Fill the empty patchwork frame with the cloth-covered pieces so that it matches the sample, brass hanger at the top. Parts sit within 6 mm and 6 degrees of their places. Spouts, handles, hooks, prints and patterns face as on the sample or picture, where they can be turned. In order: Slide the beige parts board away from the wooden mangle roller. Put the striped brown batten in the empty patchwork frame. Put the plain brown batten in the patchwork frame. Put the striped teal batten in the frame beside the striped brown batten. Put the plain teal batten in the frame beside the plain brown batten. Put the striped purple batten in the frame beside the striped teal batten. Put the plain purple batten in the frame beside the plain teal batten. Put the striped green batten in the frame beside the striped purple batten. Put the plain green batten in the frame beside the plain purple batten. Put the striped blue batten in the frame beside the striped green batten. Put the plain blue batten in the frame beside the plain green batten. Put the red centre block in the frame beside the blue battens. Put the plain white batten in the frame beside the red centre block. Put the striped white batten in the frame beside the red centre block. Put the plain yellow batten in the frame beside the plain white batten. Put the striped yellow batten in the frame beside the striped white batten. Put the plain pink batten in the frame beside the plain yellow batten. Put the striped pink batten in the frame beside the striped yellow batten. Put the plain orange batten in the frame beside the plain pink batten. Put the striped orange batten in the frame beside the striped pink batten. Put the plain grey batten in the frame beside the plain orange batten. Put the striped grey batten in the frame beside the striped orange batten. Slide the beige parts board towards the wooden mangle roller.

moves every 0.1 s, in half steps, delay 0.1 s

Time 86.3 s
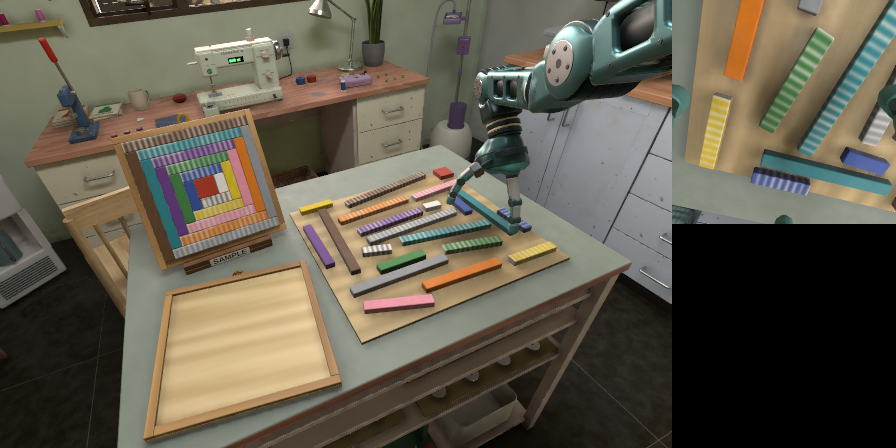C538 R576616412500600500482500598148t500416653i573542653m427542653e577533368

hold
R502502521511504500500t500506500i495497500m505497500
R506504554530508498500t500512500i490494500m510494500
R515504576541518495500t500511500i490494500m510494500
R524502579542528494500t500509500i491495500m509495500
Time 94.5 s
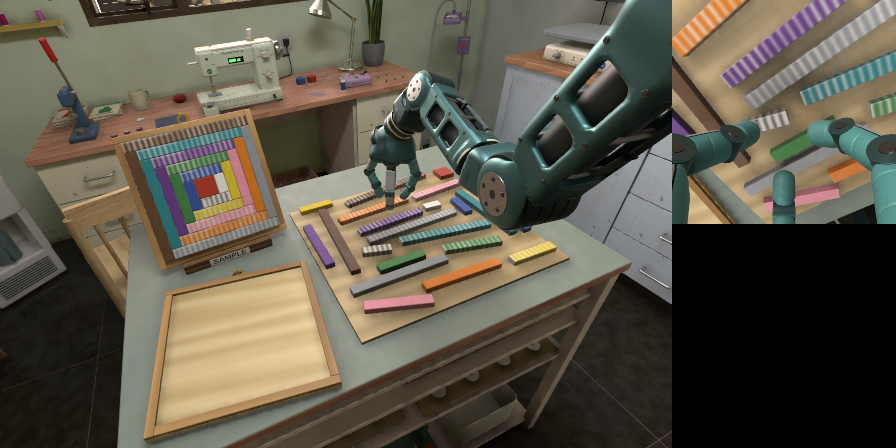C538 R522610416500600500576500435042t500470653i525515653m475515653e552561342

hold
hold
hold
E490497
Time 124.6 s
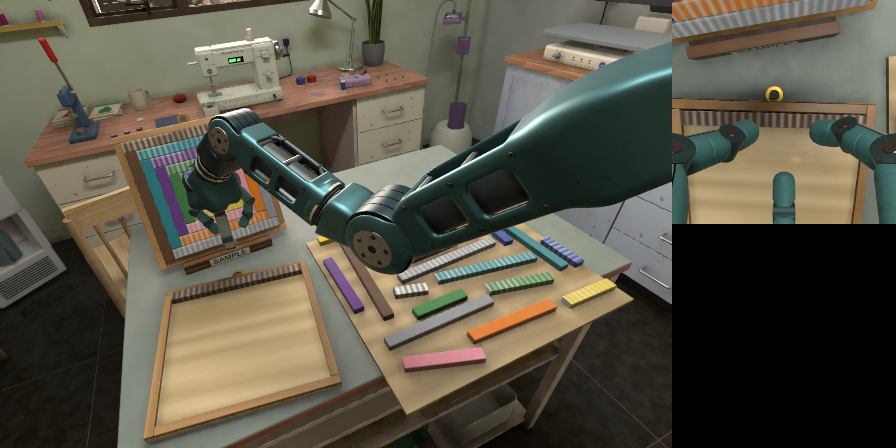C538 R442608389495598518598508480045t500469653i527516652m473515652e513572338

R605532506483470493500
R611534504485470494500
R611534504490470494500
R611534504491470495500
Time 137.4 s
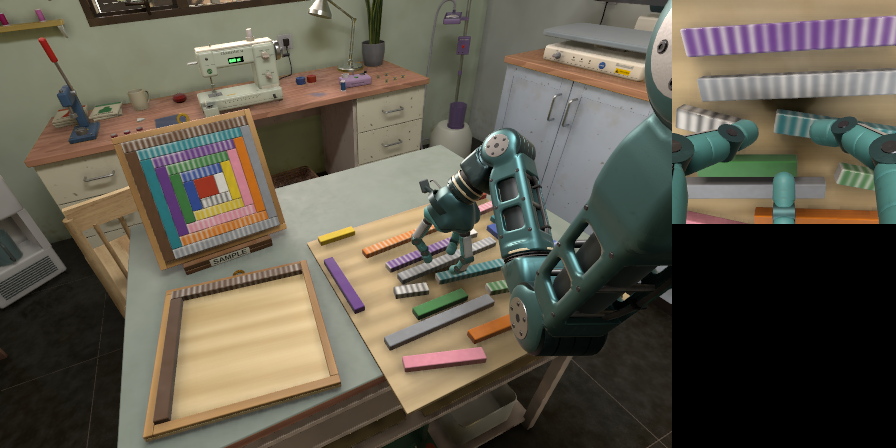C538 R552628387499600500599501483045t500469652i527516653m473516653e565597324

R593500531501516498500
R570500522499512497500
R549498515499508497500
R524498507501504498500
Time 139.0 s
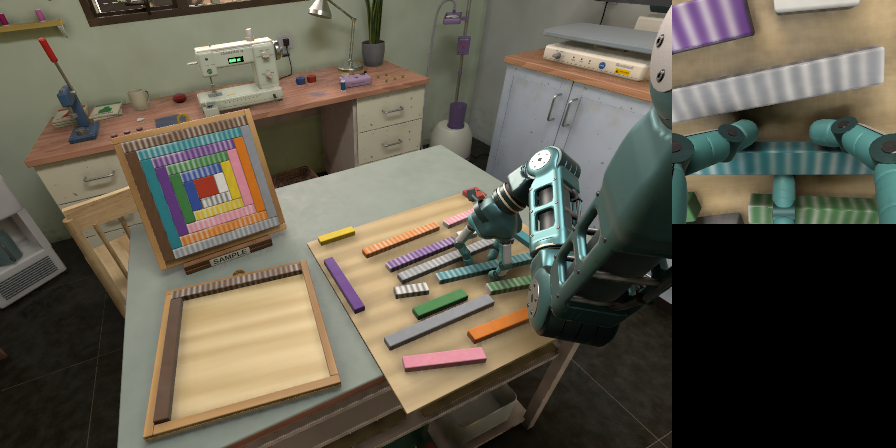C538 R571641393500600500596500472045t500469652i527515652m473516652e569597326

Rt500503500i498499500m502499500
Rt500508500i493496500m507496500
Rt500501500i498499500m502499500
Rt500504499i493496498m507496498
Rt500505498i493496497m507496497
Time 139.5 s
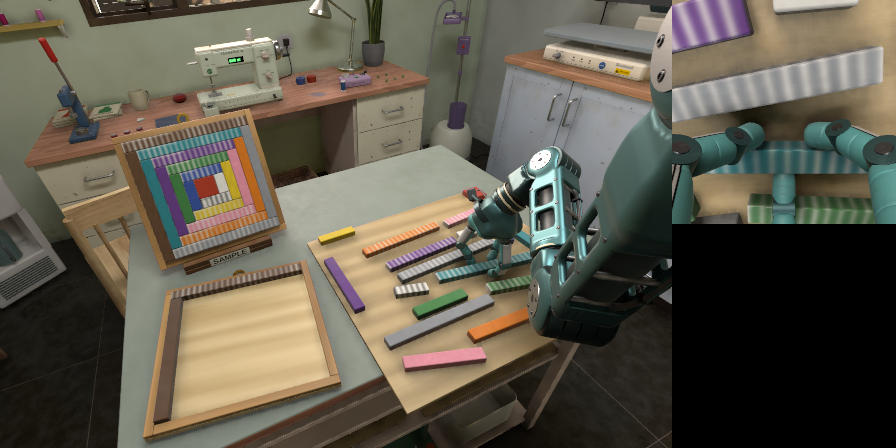C538 R571641393500600500596500472036t500473652i523513652m477513652e569597326

Rm507496498
hold
hold
R500472500
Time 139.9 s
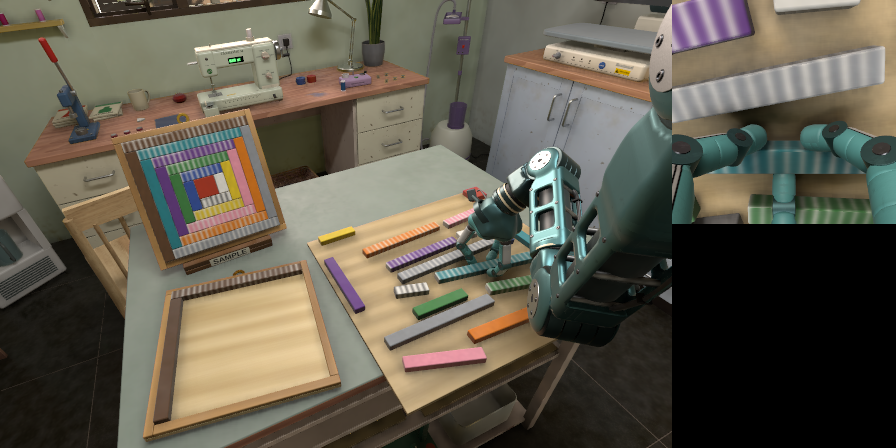C538 R571641393500600500596500472031t500476651i520512651m479512652e569597326

R496450500
R484454500
R468478495500498500500i496498499
R442490492500494500500
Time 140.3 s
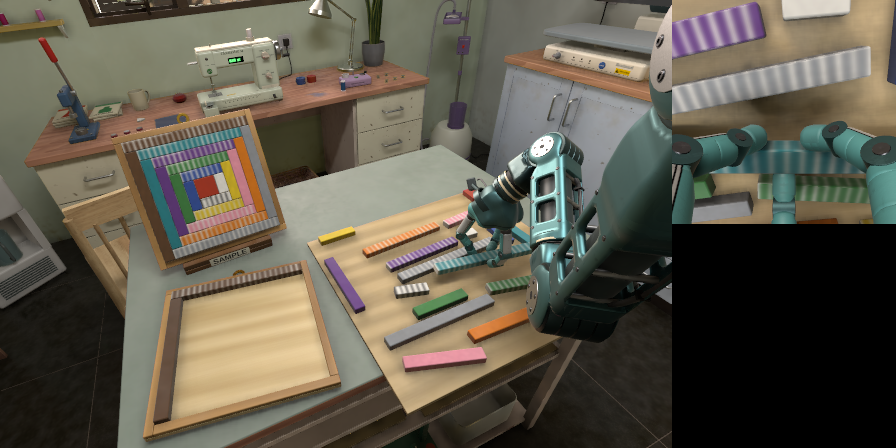C538 R569634393500600500596500472031t500476651i520512651m479512652e569596327

R418490489500492500500
R400490488500492500500
R390490489500492500500
R387492487499490502500
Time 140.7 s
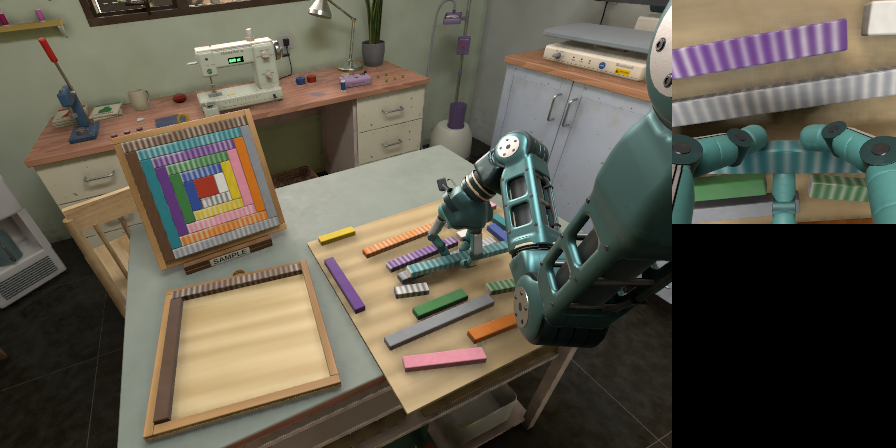C538 R552632391501600500597499477031t500476651i520512651m479512652e564597325

R387494487499490502500
R387496487499492502500
R387496487499492502500
R387496487501492503500
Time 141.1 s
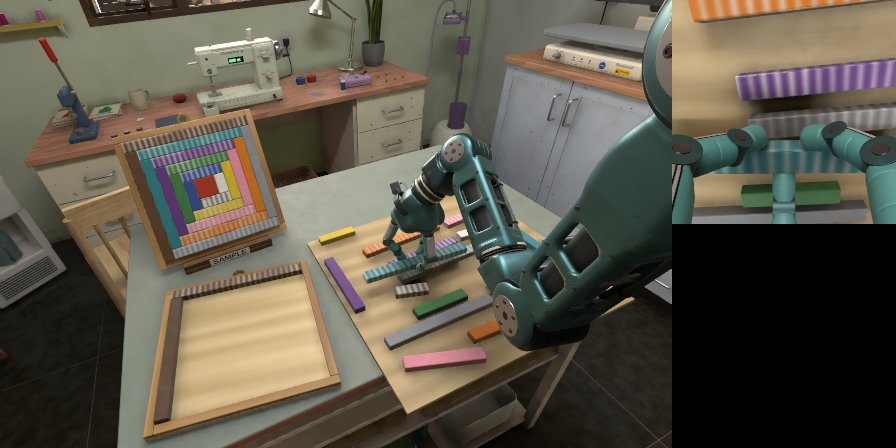C538 R529631388501600499599499484031t500476651i520512651m479512652e558597325

R387498487502494501500
R385498486
R387498487
R387498487
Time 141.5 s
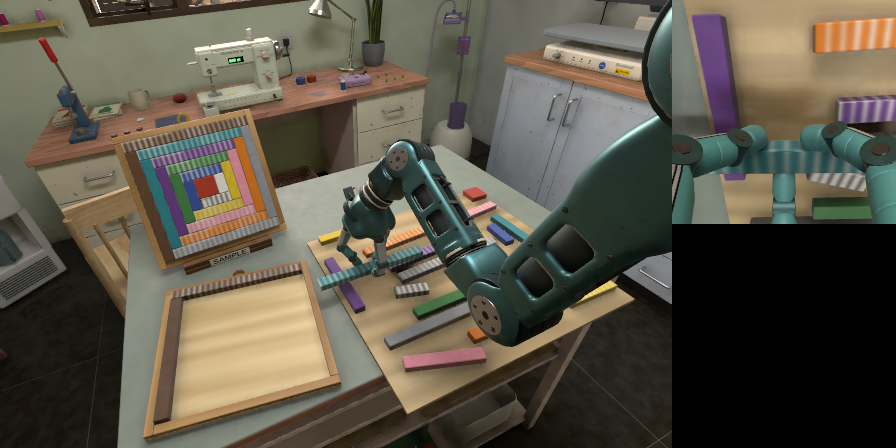C538 R505630385501600500599499487031t500477651i520512651m479512652e551596327

R387500487
R385500486
R387500487501504503500
R388500486501506503500
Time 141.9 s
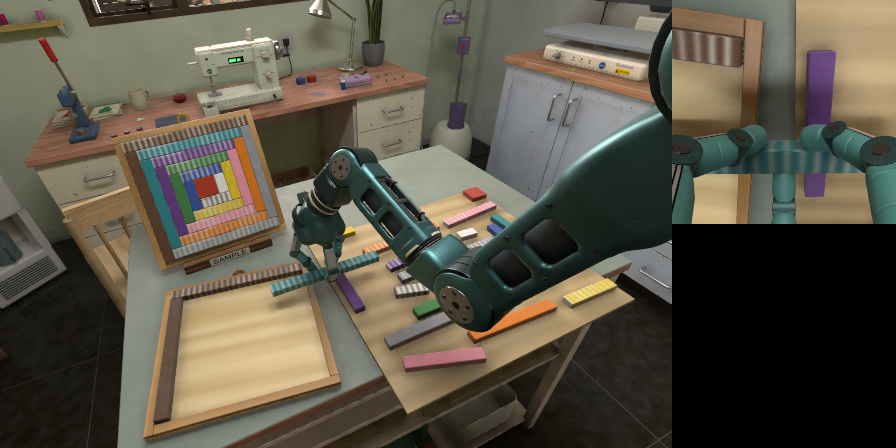C538 R482630383501600500599499487031t500477651i520512651m479512652e540593331

R388500486499506502500
R387498487500508500500
R389498488502510501500
R396500488501510503500
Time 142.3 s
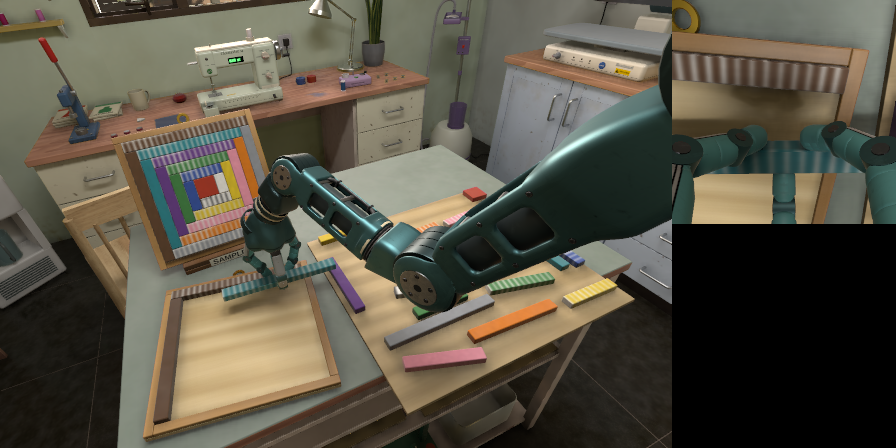C538 R456630380501600500598499480031t500477651i520512651m479512652e523584335

R408500491501508503500
R430498494502508501500
R452498495
R476500498
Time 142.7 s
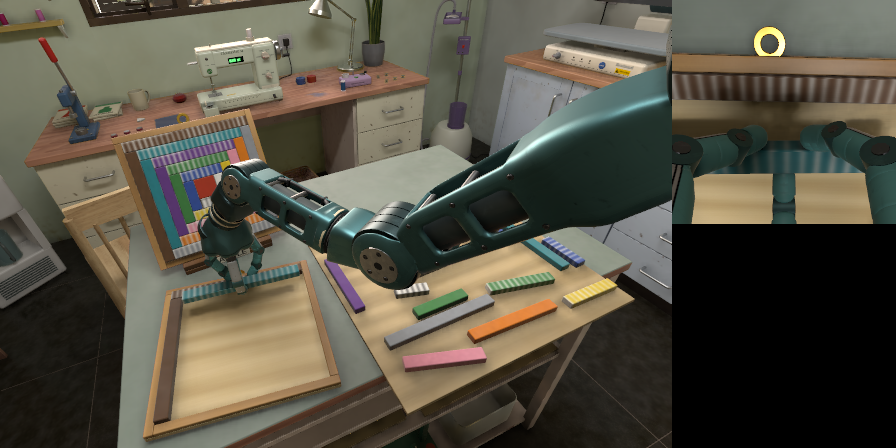C538 R442631378501600500597499476031t500477651i520512651m479512652e514577337

hold
hold
hold
R500500500499502502500
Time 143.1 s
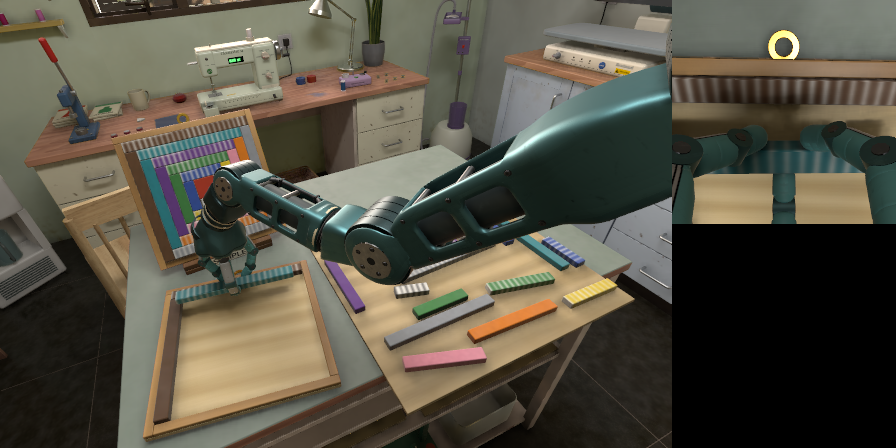C538 R440631378501600500597499475031t500477651i520512651m479512652e511575337

R500502500
R502518501500502500500
R502534501500504500500
R502540501
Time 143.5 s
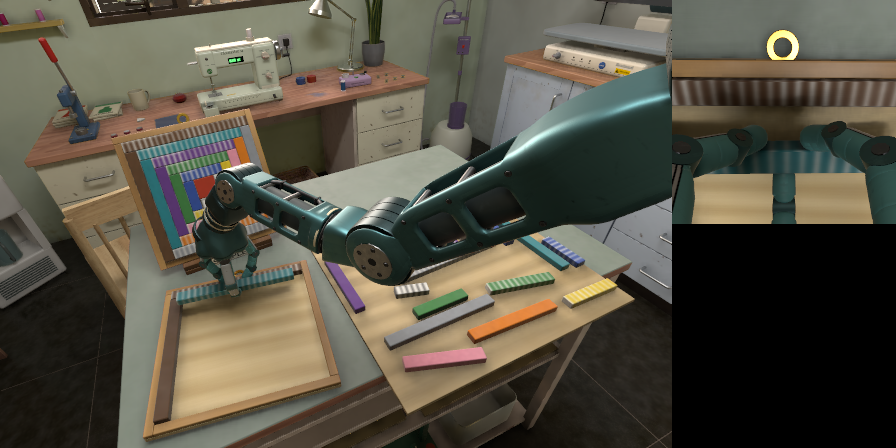C538 R440634378500600500596500473031t500477651i520512651m479512652e512575337

R500536500
R500526500
R498514499m505497498
Rt500501500i498499499m503498499
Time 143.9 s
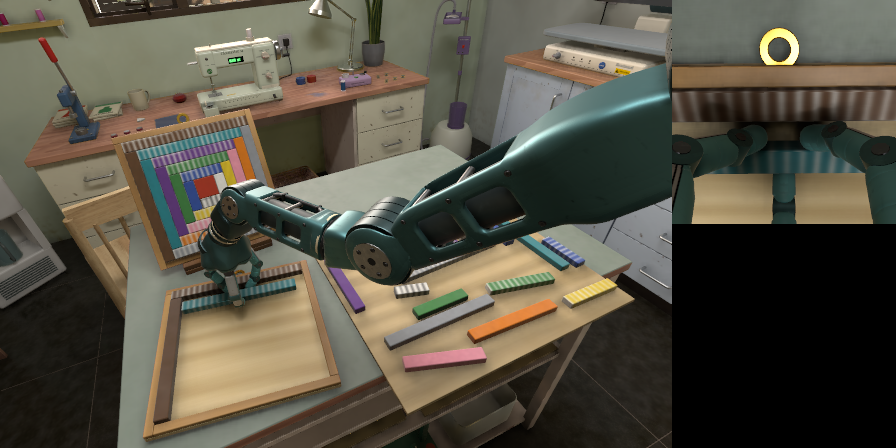C538 R440640378500600500596500473031t500477651i520512651m479512652e511575337

Rt500497501i503501501m499501500
Rt500494501i505503501m496502500
Rt500494501i506503501m496502500
Rm497502500
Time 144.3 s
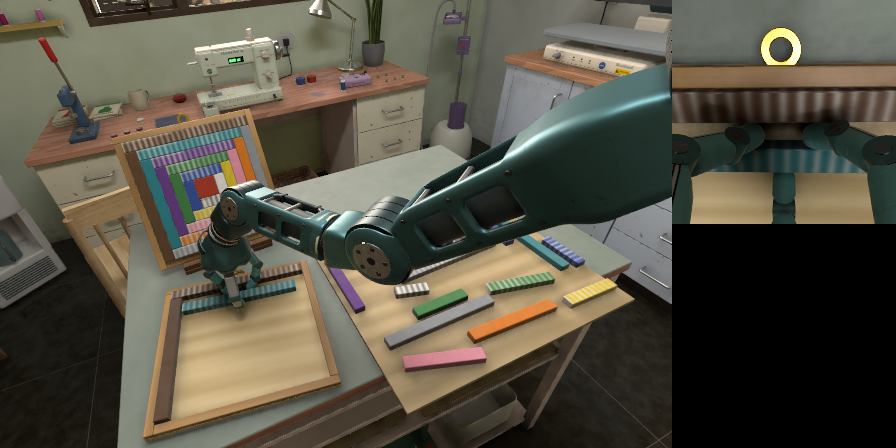C538 R440640378500600500596500473037t500473652i523513652m476514652e511575337

R502500501502500501500t500499500i502501500
R500490500516500505500
R499480502530500508500
R500480504533500507500
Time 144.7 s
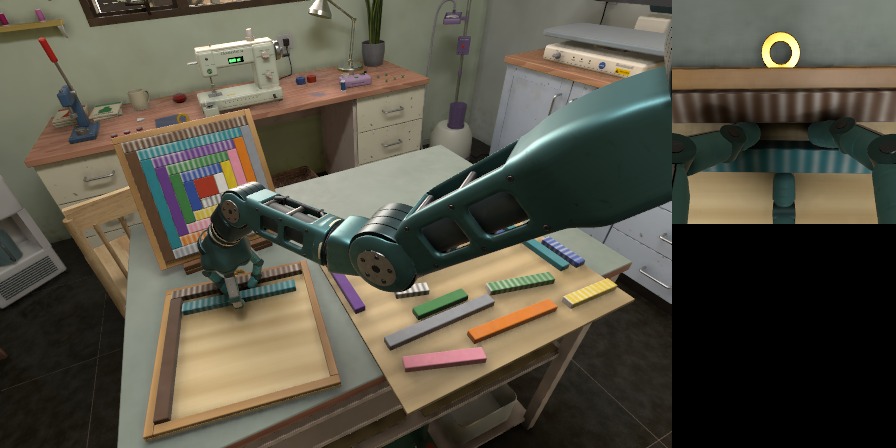C538 R439638379497599510596506473043t500471652i526515652m474515652e514579333

R499488509526500506500
R495496516516502505500
R494500522
R494500522
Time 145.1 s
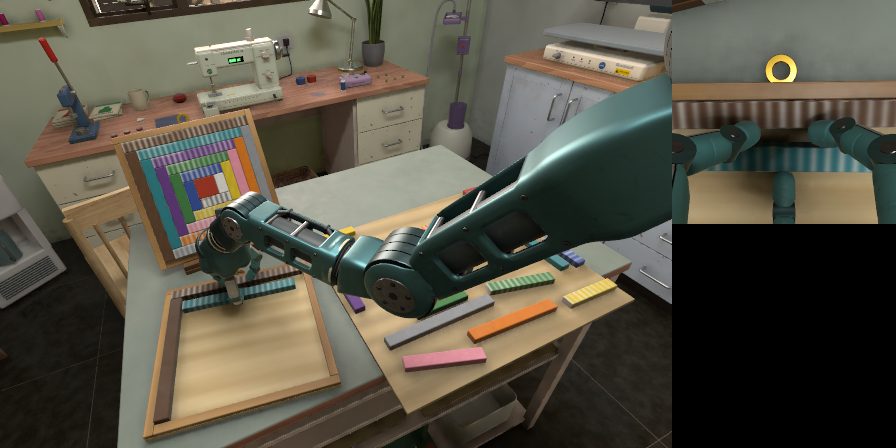C538 R439636381494597522596512473043t500471652i526515652m474515652e517582330

R497500517
hold
hold
R500500500
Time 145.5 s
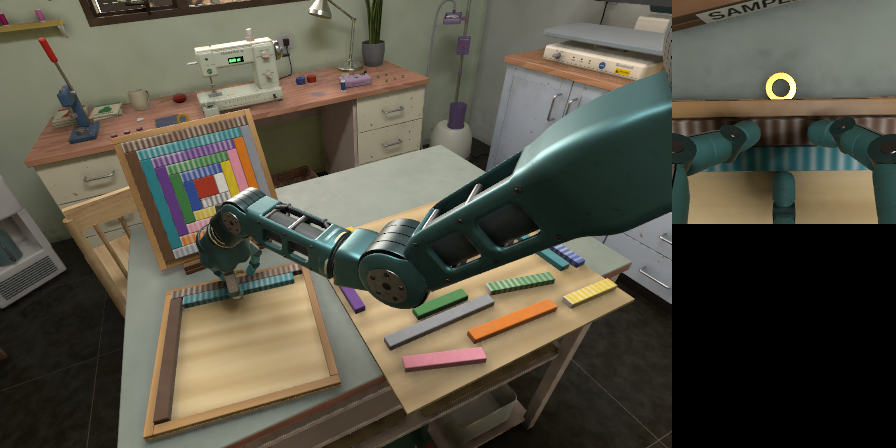C538 R438636384494597522596512473043t500471652i526515652m474515652e515580332

hold
R499498502498500499500t500503500i498499500m502499500
R499492502489500496500t500502499i498499499
R502484504480500495500t500505499i493496498m506496498
R516484505483502497500t500499500i500500501m499500500
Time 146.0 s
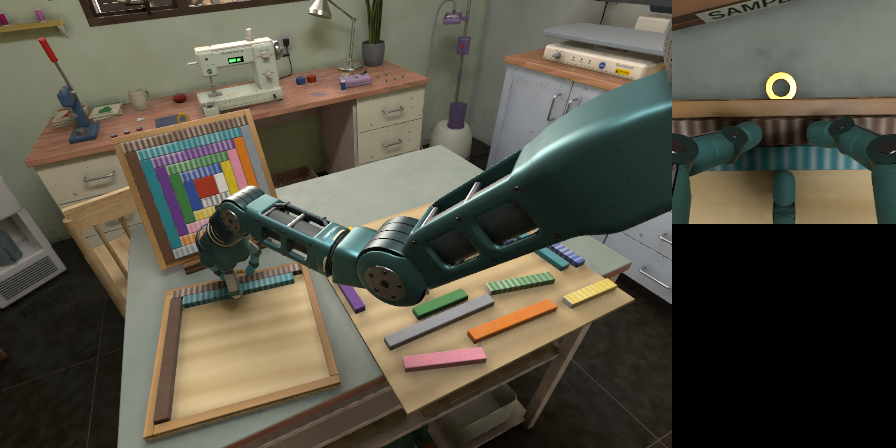C538 R438636384495598519596510473040t500472652i525514652m475514652e514579333

R535488507490504497500t500502499i497498499m503498499
R562488508495508497500t500500501i501501501m500500501
R584484514497514498500t500502500i497498499m502499500
R603486518496518495500t500503499i495497498m504497498
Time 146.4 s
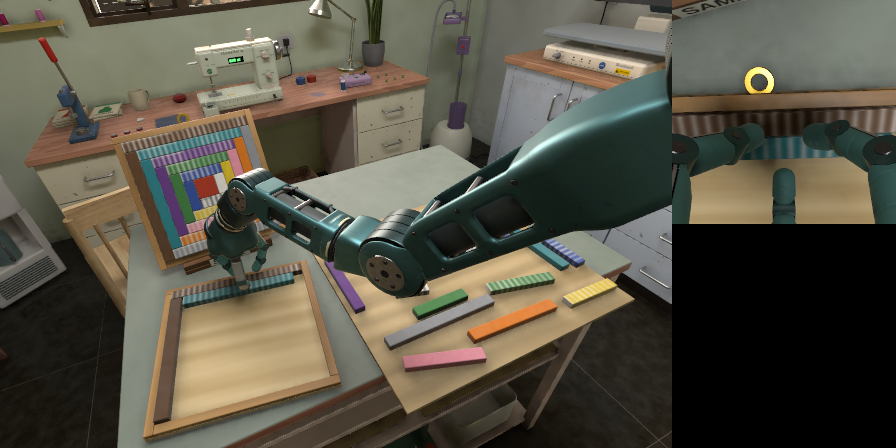C538 R445633385498599511595506470034t500474651i522513652m478513651e517580335

R613486520496520495500t500499501i501501501m499500501
R620488521496522495500t500498501
R620492521496524495500t500498501
R620494521496526495500
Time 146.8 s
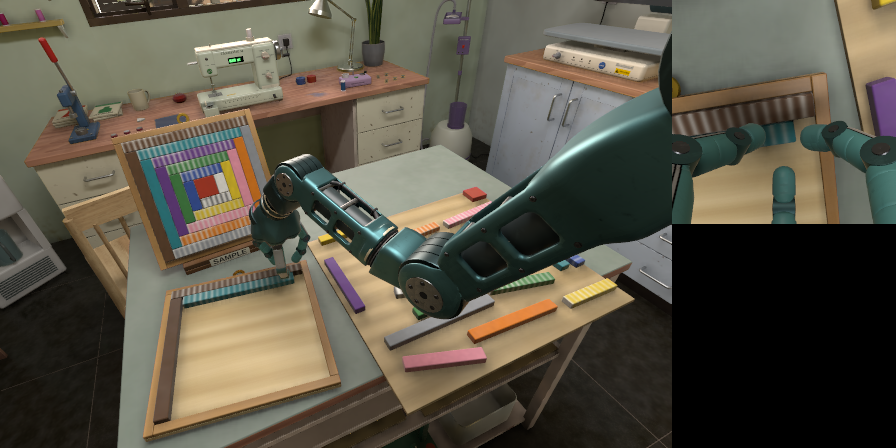C538 R470629389501600508589503455034t500474653i522513652m478513652e533590332

R620494521499526495500
R620496521500526496500
R620496521500528496500
R620498521500530496500
